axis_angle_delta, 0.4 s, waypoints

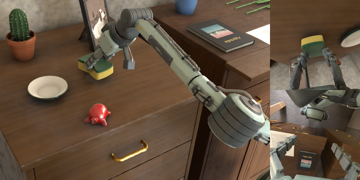R 332 34 183, 0 0 -100, 0 100 0, 116. L 623 552 52, 61 12 -79, -19 98 0, 47. Camera -159 981 592, 65 -48 -58, -56 -83 5

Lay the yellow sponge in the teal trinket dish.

right position: 0.0 0.0 0.0
left position: -0.9 7.8 2.0; rotation: 0.05 0.06 -1.00 5.4; gripper: 4.5
